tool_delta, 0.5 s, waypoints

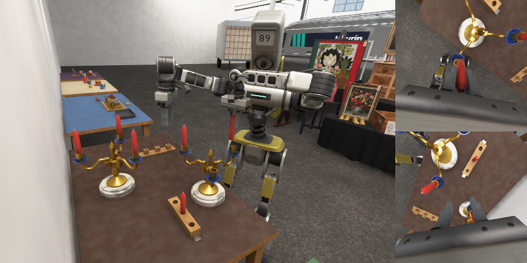R -107 284 779, 1 100 0, -24 1 -97, 40. L 164 321 862, 0 100 0, -82 0 58, 20. Base. Camera 1418, 1 38 92, 100 -4 0

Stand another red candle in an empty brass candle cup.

R502501500 L500499500500500500497 B511502656
